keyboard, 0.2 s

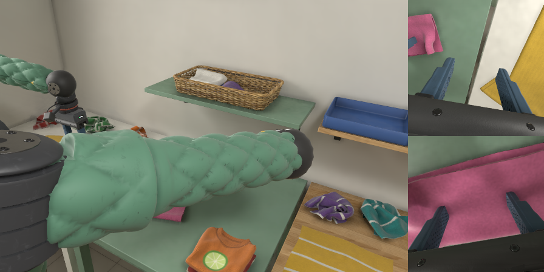R -166 735 878, 0 100 0, 99 0 -14, 81. L -425 515 919, 7 100 2, -86 5 50, 58. Base. Camera 1558, 1 46 89, 100 -3 0

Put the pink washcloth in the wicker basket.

R> f3 x3
